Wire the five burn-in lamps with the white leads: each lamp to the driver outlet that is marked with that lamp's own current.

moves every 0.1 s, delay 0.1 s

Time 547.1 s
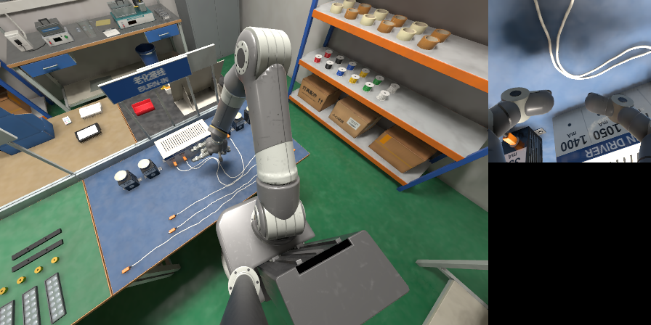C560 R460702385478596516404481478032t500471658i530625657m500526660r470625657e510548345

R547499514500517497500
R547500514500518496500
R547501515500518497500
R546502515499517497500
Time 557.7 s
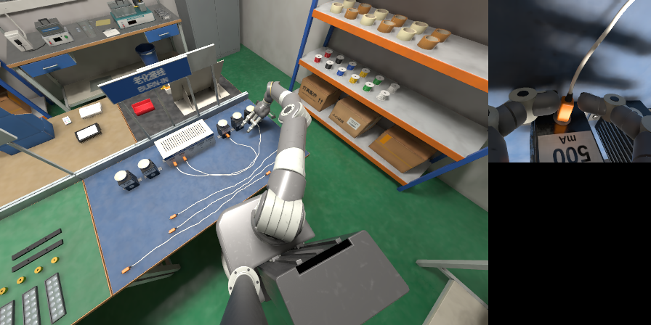C560 R521717461468595496434475429017t500478658i530617663m500519660r470616663e551618371

R504494497t500493500m500508500
R510484491i500502498r500503498
R515479486500504500500
R516481484500510499500e534467483
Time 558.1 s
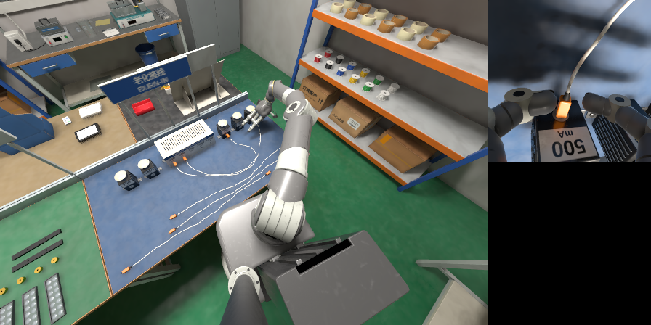C560 R524713459468595497433475430028t500473658i530624657m500525660r470624657e555614370

R515484484501515499500
R515487484501517499500
R516489483501517498500
R517491483500517498500
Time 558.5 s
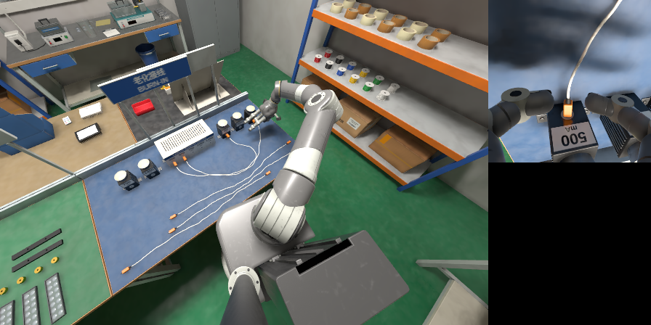C560 R531707452470595506418478447032t500471658i530624657m500526660r470624657e569598363

R518493484500517498500
R519494484500517498500
R519495484500517498500
R518496484500516498500
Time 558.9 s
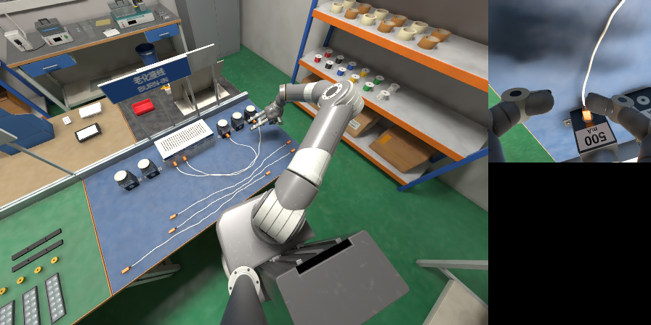C560 R539704445476596514406481471032t500471658i530624657m500526660r470624657e575586355

R519497484500516498500
R520497484500517498500
R520498484500517497500
R520500484499517497500
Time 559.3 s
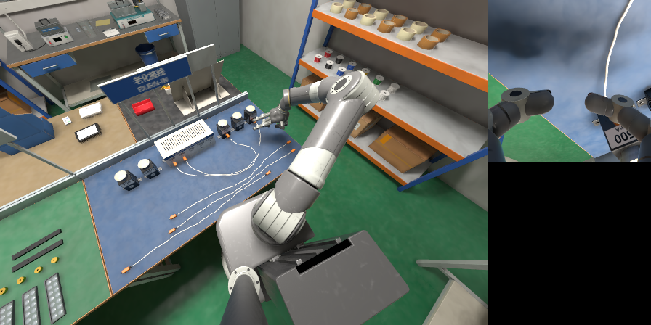C560 R548702438484597520401484496032t500471658i530624657m500526660r470624657e576575349

R519501485499517498500
R520501485499517498500
R520502485499517497500
R519503485499517497500
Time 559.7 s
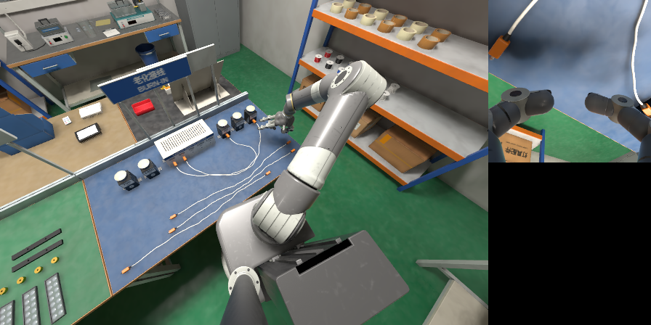C560 R557703431493597522403488523032t500471658i530624657m500526660r470624657e572567347

R520504486499517497500
R521505485498517498500
R519506486498517498500
R518509486498517498500
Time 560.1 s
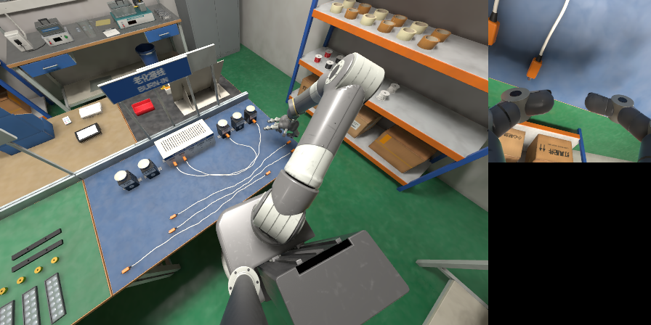C560 R566705425501598521413491548032t500471658i530624657m500526660r470624657e568562346

R516512488498515498500
R513516491499511498500
R509514494499507498500
R503507497
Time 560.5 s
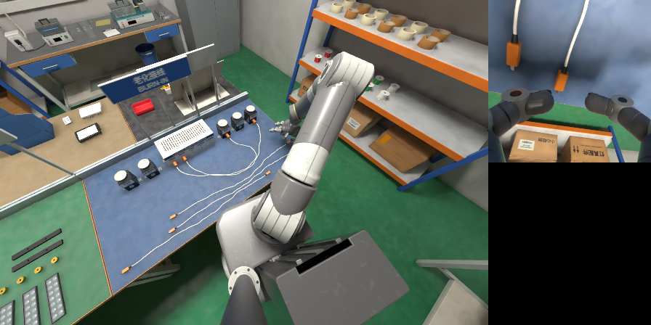C560 R573711420508598518424494565032t500471658i530624657m500526660r470624657e563563349

hold
R500499500500500500500
hold
hold
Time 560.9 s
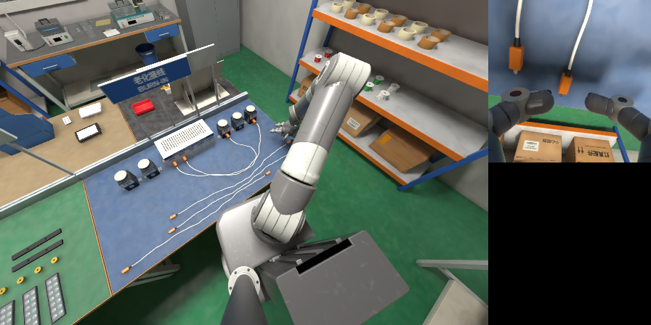C560 R574712420509598517425495566032t500471658i530624657m500526660r470624657e562564350

R499508500500498500500t500503499m500498499
R498517499500497500500t500504499i500495504m500495498r500495504
R499520499500497500500t500502500i500501500m500499500r500501500
R499519500501498500500t500503500i500497503m500497499r500497503
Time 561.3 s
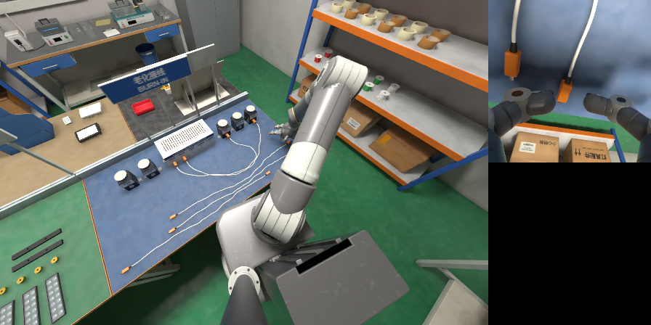C560 R573717419508598517423495564027t500474657i530622659m500524659r470622659e563566352

R500515500i500494505r500493505
R500512499r500492506
R500506500t500499500i500503497m500500501r500503497
R500502500t500501500i500502499m500497500r500503498
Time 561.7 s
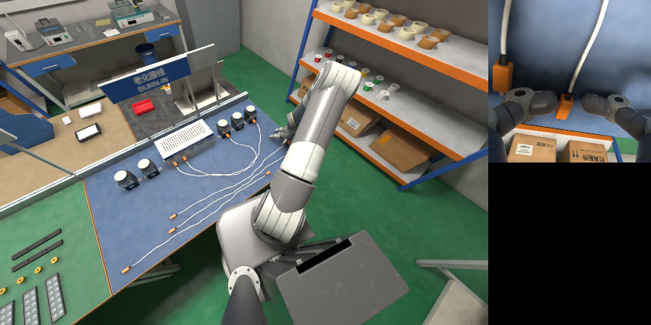C560 R573723419508598518422495563024t500476657i530617663m500522659r470616664e563571355

Rt500499501i500507494m500500501r500508494
Rt500504501m500496501
Ri500503497m500496501
Rt500504500m500495500
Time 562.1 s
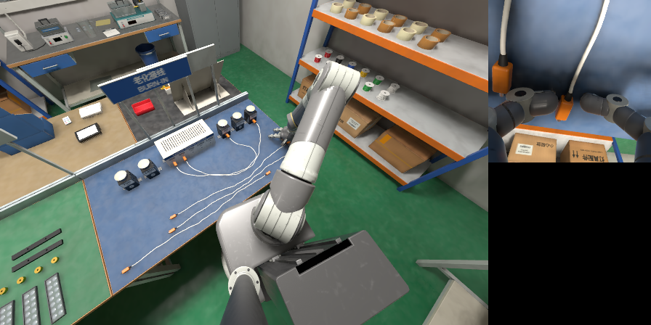C560 R573723420508598518423495563021t500477658i530624657m500520660r470625657e563571355

Rt500504500m500495500
Rt500504500m500495500
Rm500495500
Rt500499500m500499500
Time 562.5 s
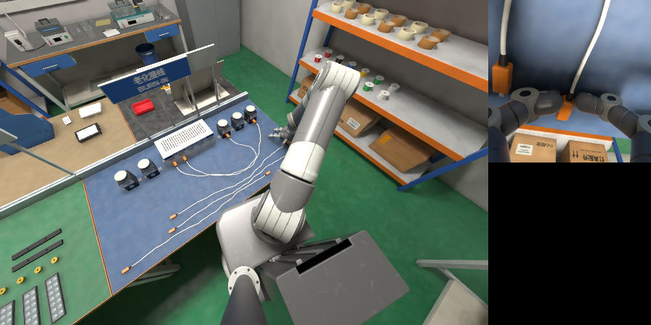C560 R573723420508598518422495563011t500481658i530625657m500515661r470625657e563571355

Rt500500499i500496503m500497498r500498502
Ri500493506m500496497r500494505
Rt500502499i500493506m500496498r500493506
Ri500494505m500497499
Ri500493505r500495504
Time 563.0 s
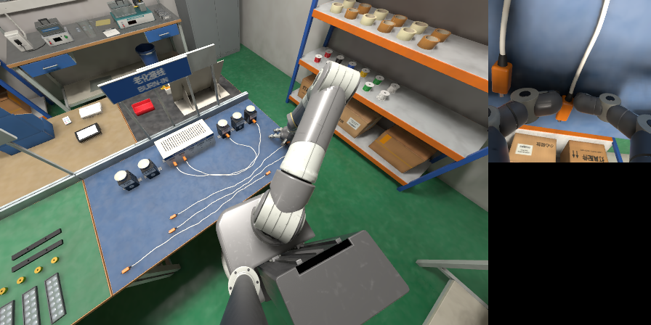C560 R573723420508598518422495563011t500480657i530619661m500514660r470620661e563571355

Ri500493505
R498493499500499500500t500504498m500494497
R496480498500497500500t500507496i500493505m500489494r500497502
R487471495500493500500t500509495i500492505m500486492r500495504
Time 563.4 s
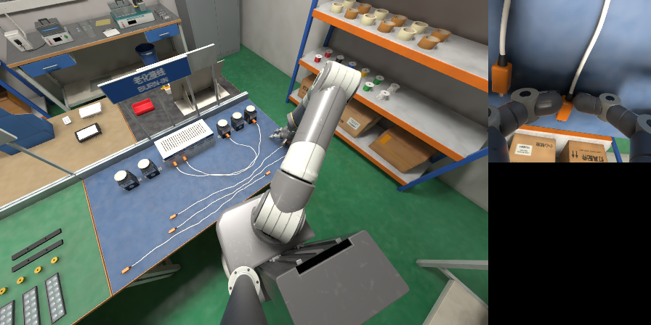C560 R573722419507598518422494562010t500480658i530614666m500514660r470616665e563570354

R472470490501489501500t500507497i500492505m500489495r500492505
R460475487501486501500i500492505r500492505
R455481486501485501500t500509496i500492505m500487494r500496503e490479488
R453487485501486502500t500510495i500492504m500485492r500494503
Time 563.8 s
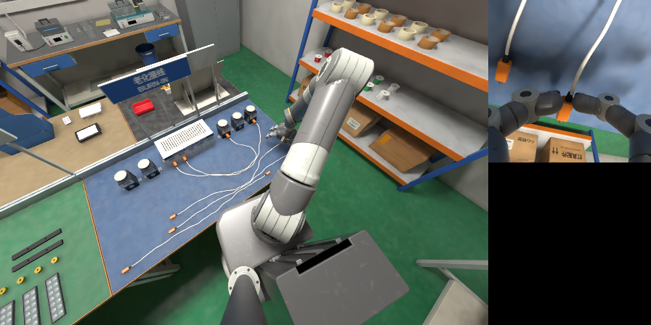C560 R561710416504598521413493549009t500481658i530605671m500513660r470608670e560559348

R453490484501486502500t500512494m500483490r500495503
R452492484500486502500t500513493m500481488r500498501
R451494484500486502500t500514492i500497501m500479487r500497501
R452496485501485503500m500479486
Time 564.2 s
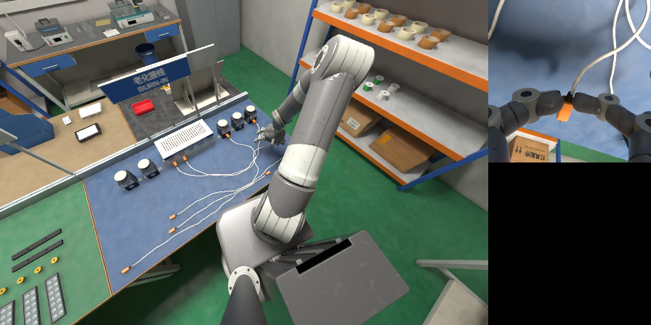C560 R540705409497597522405490529008t500481658i530597675m500513660r470603673e554552345

R452497485500485503500t500512493m500481488r500496502
R452497485500486502500t500513492m500480487r500495502
R451498485500486502500i500499501m500481488r500495502
R451499485500485502500t500509495i500497501m500486492r500495502
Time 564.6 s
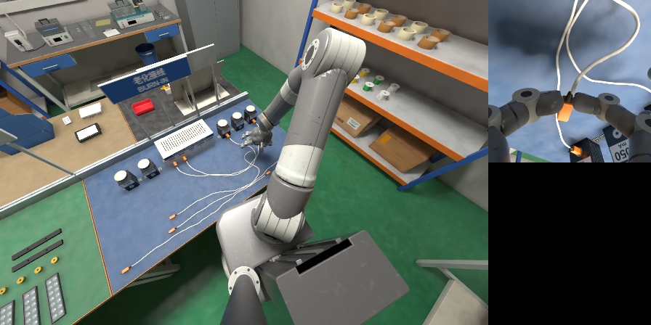C560 R518703402489597521401487507008t500481658i530595676m500513660r470599675e546549344

R452500485500485503500t500506496m500491495r500495502
R451501486500486503500i500499500r500497501
R451502486500486502500r500499500
R450502486500485502500i500502500
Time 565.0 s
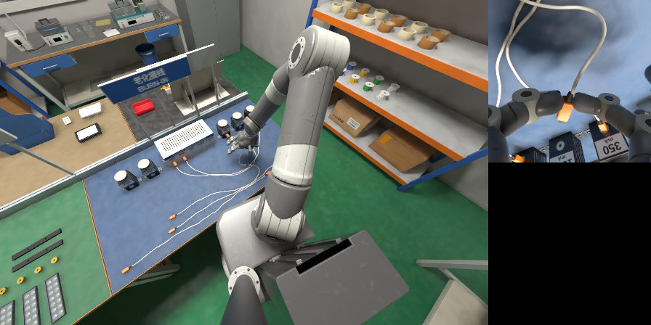C560 R497703395481597518402484485009t500481658i530592677m500513660r470593677e539549346

R451503487500485503500
R452503488499486503500
R451504487499486503500
R450505489500486503500
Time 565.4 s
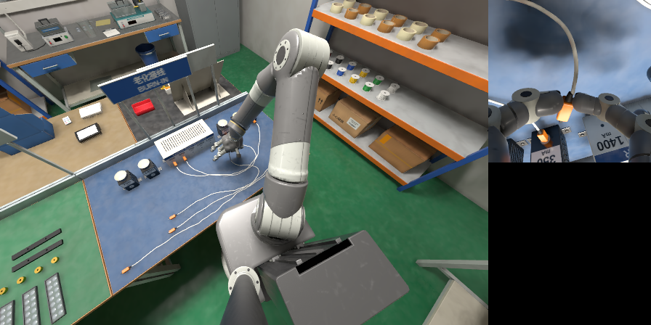C560 R475704389475596513409481463009t500481658i530594677m500513660r470593676e532552350

R451507489500485502500
R451508491499485502500
R450508492499486502500t500507496i500501499m500489494r500501500
R451510495499486502500t500509495m500487493
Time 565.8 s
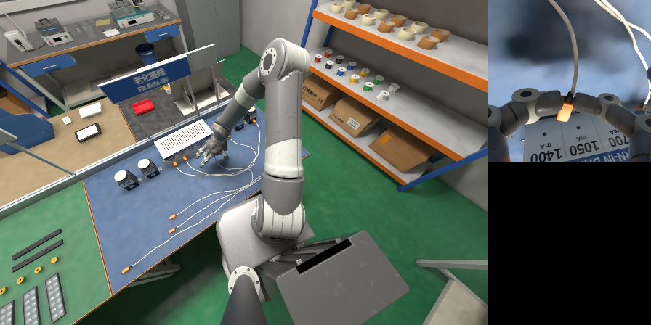C560 R452707384470595505420478444009t500481658i530594677m500513660r470593676e525560357

R452513497499486502500t500508496i500500499m500488494
R459515502499488502500t500507496m500490495
R470516507500493502500t500508495m500487493
R482512507t500510495m500485492
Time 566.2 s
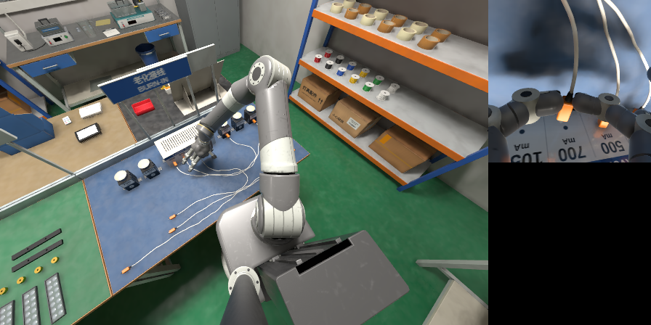C560 R432713383468595497434475429009t500481658i530594676m500513660r470594676e518574365

R493505504t500511493i500501500m500483490
R499500501t500511494m500484491
Rt500507496i500498501m500489495r500498501
Rt500506497i500498501m500491496
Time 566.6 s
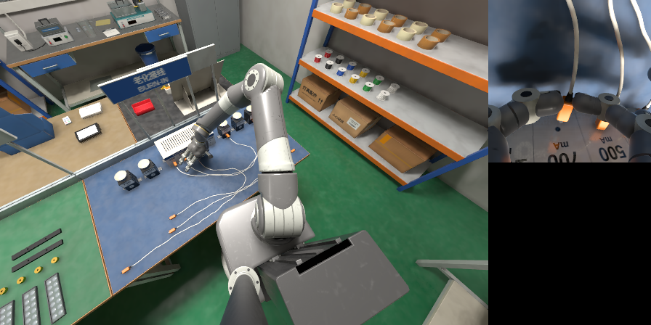C560 R427716384467594497436475428008t500481658i530595676m500513660r470594676e515579367

R499500503i500499501r500499500
R496499507499499499500m500491495r500501500
R495499508
R495500507
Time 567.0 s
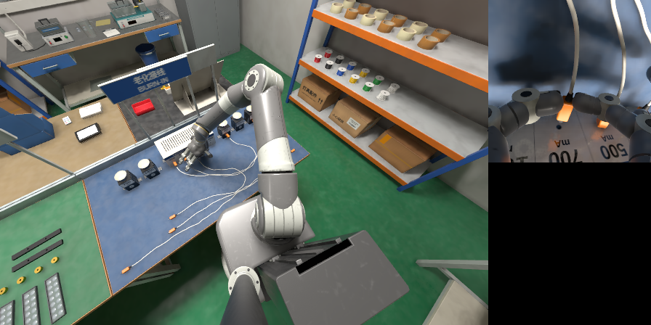C560 R426716386467594496436475428009t500481658i530594677m500513660r470593677e515580368

R496500505
R496499506
R496500506
R495500507t500508496i500501499m500488494r500500499
